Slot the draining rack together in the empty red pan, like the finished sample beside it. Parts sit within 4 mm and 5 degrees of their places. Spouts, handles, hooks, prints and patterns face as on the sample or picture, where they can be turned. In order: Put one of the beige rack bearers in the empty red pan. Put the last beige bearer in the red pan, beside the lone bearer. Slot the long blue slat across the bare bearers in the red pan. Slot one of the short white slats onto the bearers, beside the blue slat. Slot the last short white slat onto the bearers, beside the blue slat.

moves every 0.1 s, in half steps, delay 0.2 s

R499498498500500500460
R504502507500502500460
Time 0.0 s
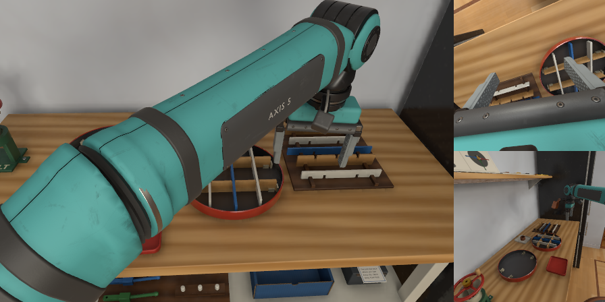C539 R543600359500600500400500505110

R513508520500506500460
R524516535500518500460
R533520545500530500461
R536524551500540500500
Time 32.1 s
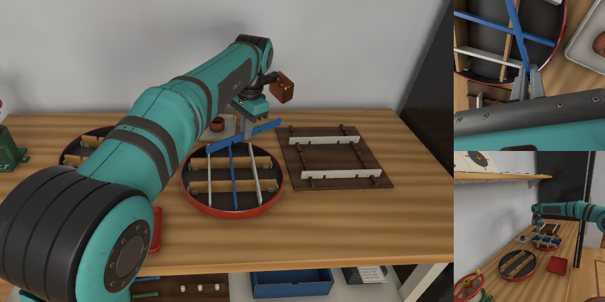C539 R515634423500600500441500581005

R366498489501466502500
R365496487501464502500
R364496490499464503500
R363496488499464503500
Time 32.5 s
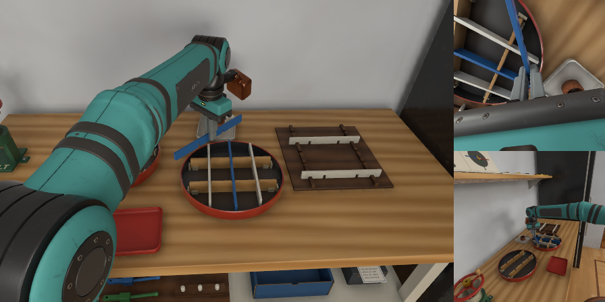C539 R491634421501600500425500566005

R364496490499464503500
R365498487501464502500
R366498489500464500500
R366496489500464500500
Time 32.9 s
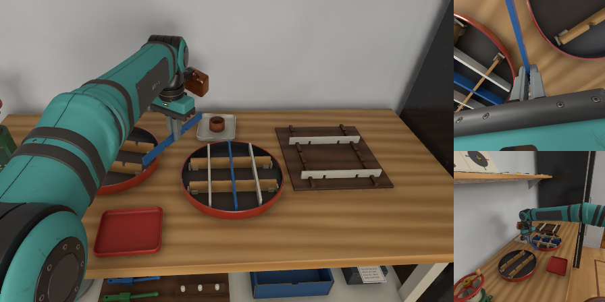C539 R467634419500600499412500547005

R364496490501464502500
R367498491499466503500
R378504489499474503500
R396510492499482503500
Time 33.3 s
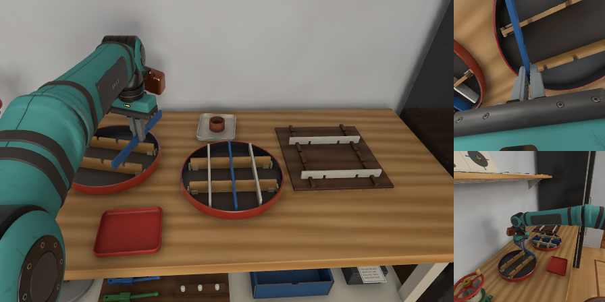C539 R442634417501600500404501526005

R425514493501490502500
R453516496
R479512497
hold
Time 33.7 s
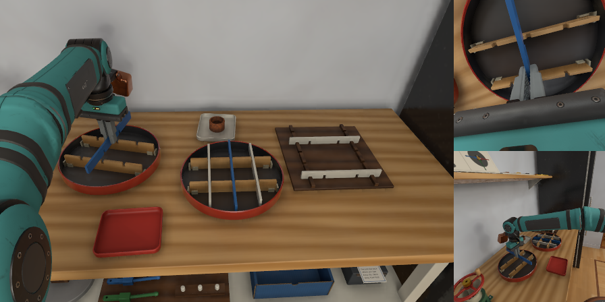C539 R425636416500600500401500515005

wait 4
R502498499
R504498500
hold
hold
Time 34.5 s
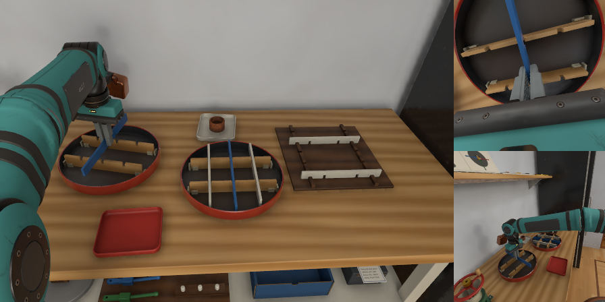C539 R423637416500600500401500515005

hold
R501508497
R501520497
R501526497
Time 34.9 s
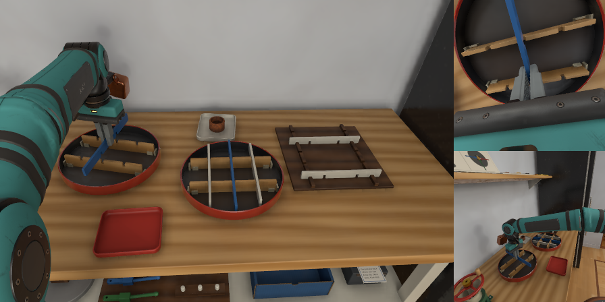C539 R424637416500600500401500515005

R502524499
R501520497
R501520497
R502520499
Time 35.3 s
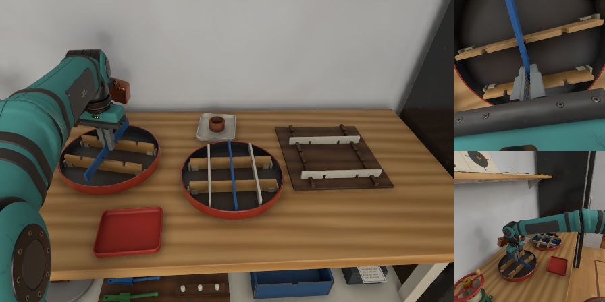C539 R424642416500600500401500515005

R502522499
R502524499
R502524499
hold
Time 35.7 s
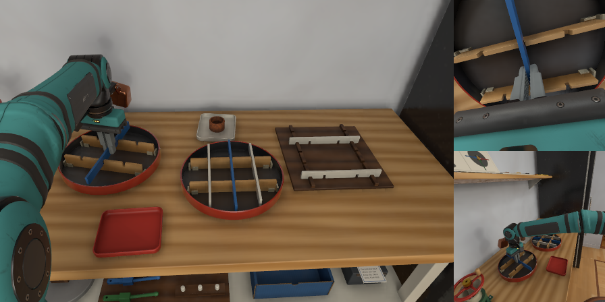C539 R424645416500600500401500515005

R501508497
hold
hold
R501502497499500498525
hold
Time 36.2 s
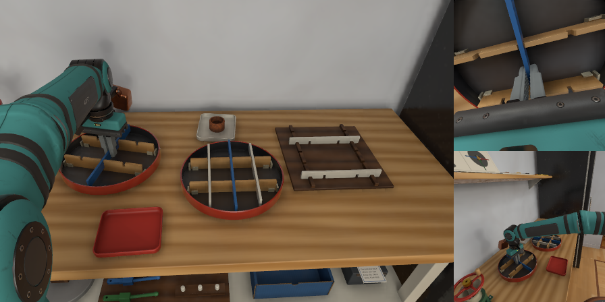C539 R424647416500600500401500515005

hold
R502498499
R502488499
R502470499
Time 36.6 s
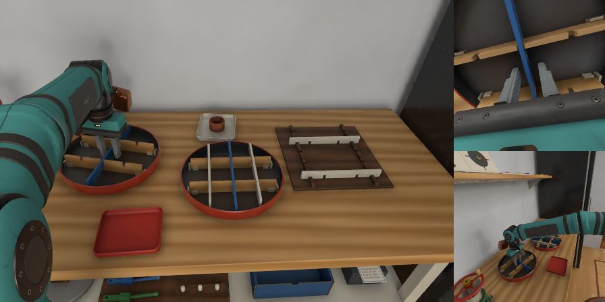C539 R424648416500600499401501515030

R509446499
R527424502501502502500
R556424507501508502500
R592442511500518500500
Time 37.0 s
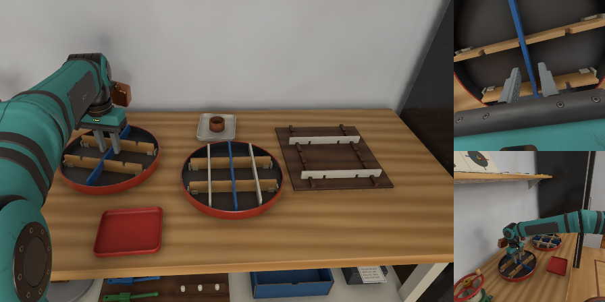C539 R424642416500600499401501515030

R615470515500526500500
R628490517500532500500
R631498518500534500500
R631500518501534497500
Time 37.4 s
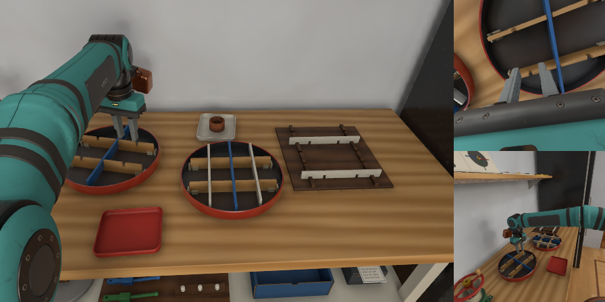C539 R440633419500600499404500527030

R631502518501534497500
R631502518501534497500
R632502519499534498500
R632502519499534498500
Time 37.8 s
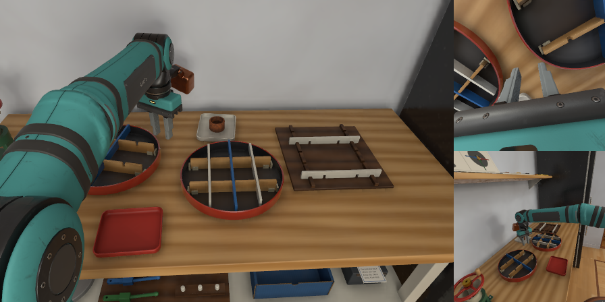C539 R464633422500600500411500546030

R632502519499534498500
R631502518502534499500
R631502518502536499500
R631502518501536497500
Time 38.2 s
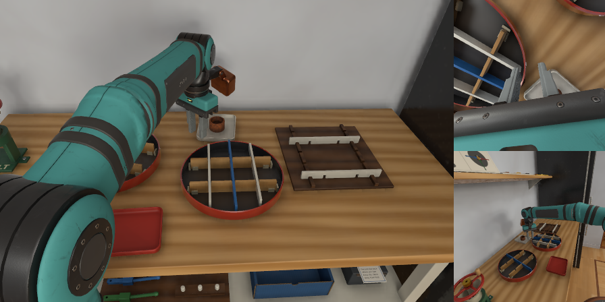C539 R487634426499600499423500564030

R631502518499534498500
R629502519499534498500
R629502519501534497500
R629502519501534497500
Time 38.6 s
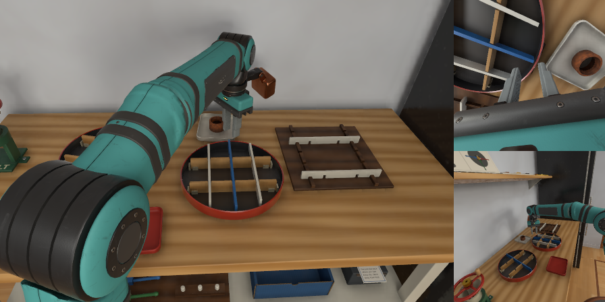C539 R511635429499600499439500579030

R629500519502534499500
R629502519500534500500
R628500517499534498500
R628502517499534498500
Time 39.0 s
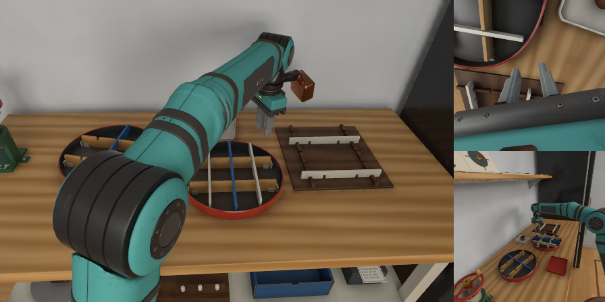C539 R534635433499600500457500590030

R627500518501534497500
R628500517502536499500
R621500517502532499500
R611500516500524500500
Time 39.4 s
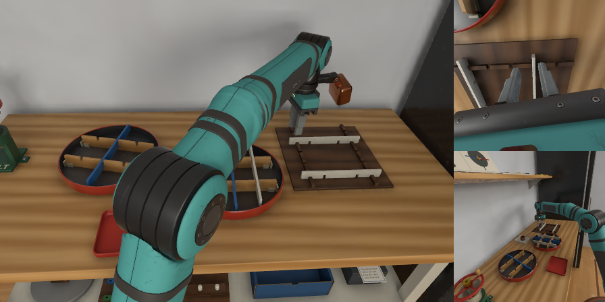C539 R557636436500600500478500597030

R587500512499514498500
R562500509499508498500
R535498504
hold
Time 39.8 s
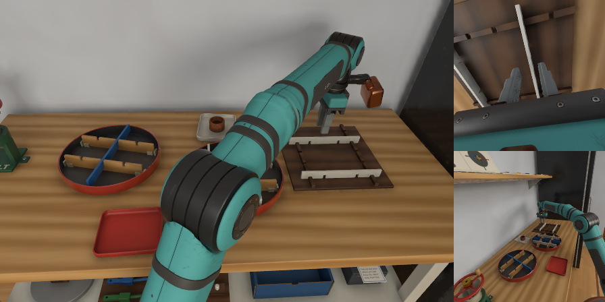C539 R576637439500600500492500600030

hold
R499496498
hold
hold
hold
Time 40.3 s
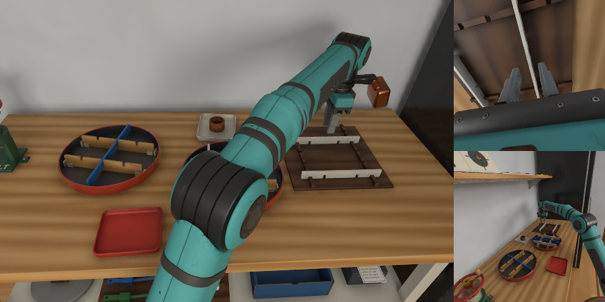C539 R580637440500600500493500600030

hold
R495496496
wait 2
R497496499
R497496499
hold
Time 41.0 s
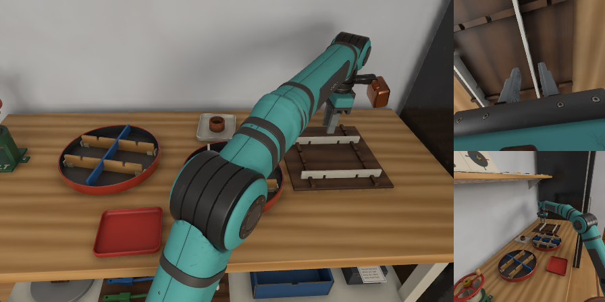C539 R579637440500600500493500600030

R498498497
R499514498
R497532499
R497550499
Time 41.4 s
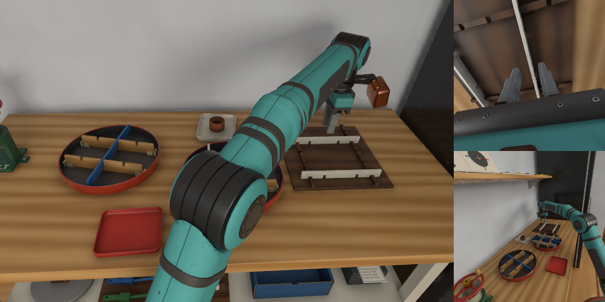C539 R579637440500600500493500600030

R496556498500500500486
R499546498
R499532498
R499516498
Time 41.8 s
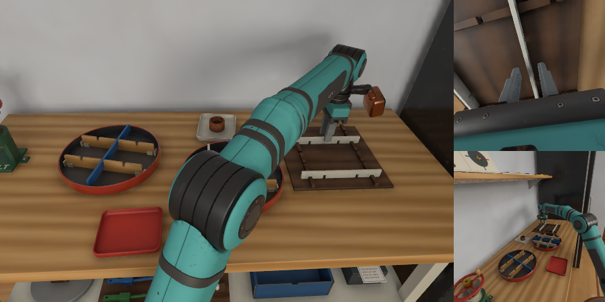C539 R579646440500600499493501600019

hold
R496498498502500499500
R496496498502500499484
hold
